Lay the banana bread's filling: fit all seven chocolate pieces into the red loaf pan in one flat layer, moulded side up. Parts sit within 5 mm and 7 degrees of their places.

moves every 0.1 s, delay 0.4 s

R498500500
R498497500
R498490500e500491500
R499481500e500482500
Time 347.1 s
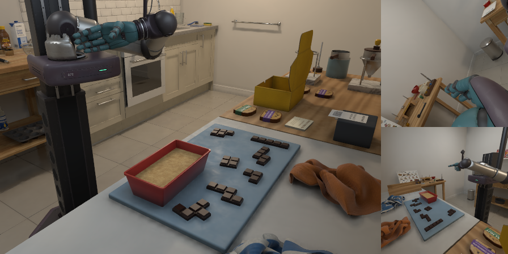C524 R435529464465513407407509537096t515488623i521606624m504606625r487607622l472604602e458554580

R499472500e500474500
R499468500e501470500
R498469500e501471500
R498474500e500474500
R498477500e499477500
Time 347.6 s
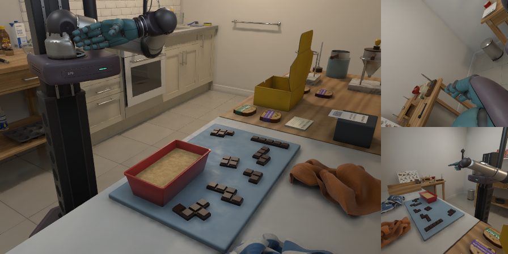C524 R435526464465513407407509537096t515488623i521606624m504606625r487607622l472604602e458552580

R499481500e498479501
R499488500
hold
hold
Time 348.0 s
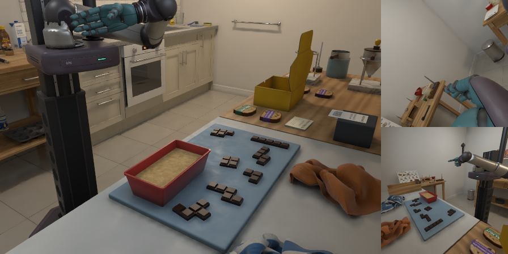C524 R435516464464513407407509537096t515488623i521606624m504606625r487607622l472604602e458542580

hold
hold
hold
Re500495501
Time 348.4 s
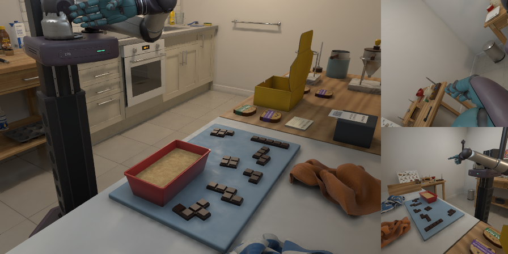C524 R435511464465513407407509537096t515488623i521606624m504606625r487607622l472604602e458536580

Re500487505
hold
hold
hold
hold
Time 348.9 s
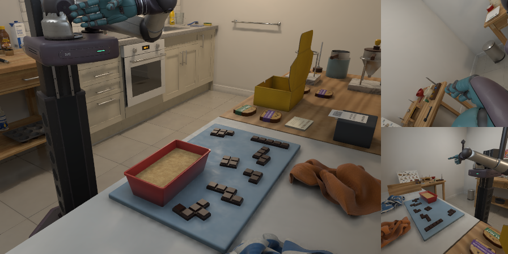C524 R435511464464513407407509537096t515488623i521606624m504606625r487607622l472604602e458536580

B506499504
B517497513
B532495525
B545494535
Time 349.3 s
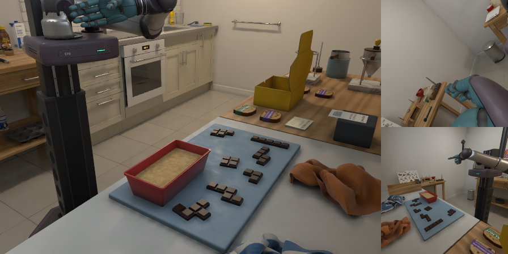C524 R435511464464513407407509537096t515488623i521606624m504606625r487607622l472604602e458533581

B556493542
B562493546
B564493548
B562493548
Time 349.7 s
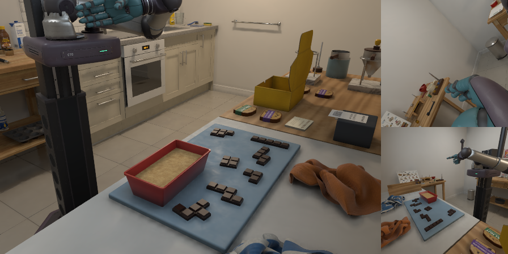C524 R443511460469513406406509532096t515488623i521606624m504606625r487607622l472604602e460533578

B556493544
B548494537
B536495528
B522497518
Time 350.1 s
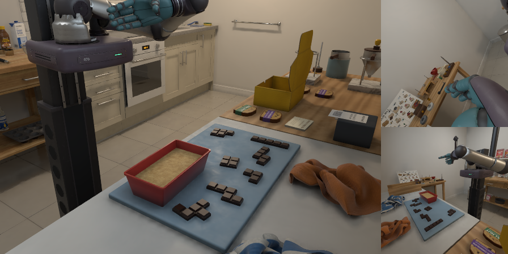C524 R469511447482513403402509520096t515488623i521606624m504606625r487607622l472604602e469533568

hold
hold
hold
R499500498
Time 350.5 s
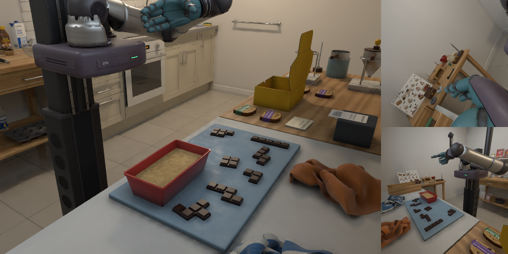C524 R489511441491513401401509510096t515488623i521606624m504606625r487607622l472604602e477533561

hold
hold
hold
hold
